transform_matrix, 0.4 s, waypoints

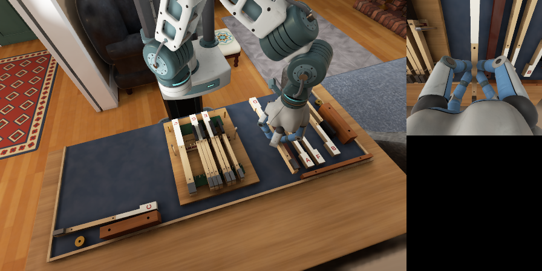R 492 207 110, 0 0 -100, 72 70 0, 17, tips 0 -18 156, 19 0 156, 0 18 156, -18 0 157. Base. Camera 751 -75 621, -55 11 -83, 29 96 -6
matrix: -0.698 0.716 0.005 0.492 0.716 0.698 0.000 0.207 -0.004 0.003 -1.000 0.110; gripper: 0.017; thumb: 0.000 -0.018 0.156; index: 0.019 0.000 0.156; middle: 0.000 0.018 0.156; ring: -0.018 0.000 0.157
base: 0.000 0.000 0.000

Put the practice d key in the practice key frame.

matrix: -0.698 0.716 0.000 0.460 0.716 0.698 -0.003 0.078 -0.003 -0.002 -1.000 0.152; gripper: 0.002; thumb: 0.000 -0.002 0.147; index: -0.008 0.000 0.140; middle: 0.000 -0.008 0.140; ring: 0.009 0.000 0.139
